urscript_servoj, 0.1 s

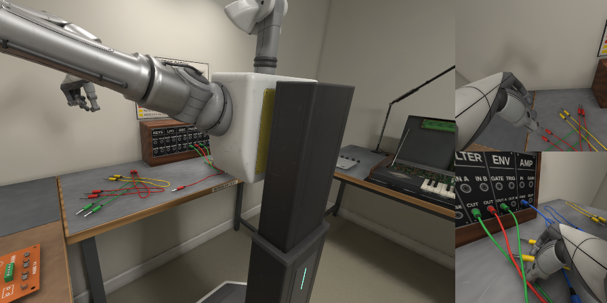R joints 82 45 -112 126 -154 90 3, 516 -179 4, 44 30 -85, 57 -82 0, 5, tips 17 36 122, 18 66 124, 7 47 80, -11 43 71. L joints 116 108 -102 123 -97 65 -106, 502 375 334, 12 -23 -97, -88 -47 0, 5, tips 17 -35 122, 19 -66 123, 7 -47 80, -11 -43 71. Torso joints 750. Base. Camera -348 485 451, 71 -63 -32, -65 -76 6
servoj([1.4230, 0.7805, -1.9469, 2.2063, -2.6803, 1.5757, 0.0450]) # right
rq_move(242) # right
set_thumb([0.017, 0.036, 0.122]) # right
set_index([0.018, 0.066, 0.124]) # right
set_middle([0.007, 0.047, 0.080]) # right
set_ring([-0.011, 0.043, 0.071]) # right
servoj([2.0307, 1.8857, -1.7882, 2.1463, -1.6993, 1.1278, -1.8551]) # left
rq_move(243) # left
set_thumb([0.017, -0.035, 0.122]) # left
set_index([0.019, -0.066, 0.123]) # left
set_middle([0.007, -0.047, 0.080]) # left
set_ring([-0.011, -0.043, 0.071]) # left
set_torso([0.750])
set_base([0.000, 0.000, 0.0000])

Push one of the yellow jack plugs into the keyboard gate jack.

servoj([1.4249, 0.7804, -1.9453, 2.2080, -2.6785, 1.5775, 0.0449]) # right
rq_move(255) # right
set_thumb([0.018, 0.040, 0.122]) # right
set_index([0.018, 0.066, 0.123]) # right
set_thumb([0.018, -0.036, 0.122]) # left
set_index([0.019, -0.065, 0.123]) # left
set_ring([-0.011, -0.043, 0.070]) # left
set_base([0.000, 0.000, 0.0005])
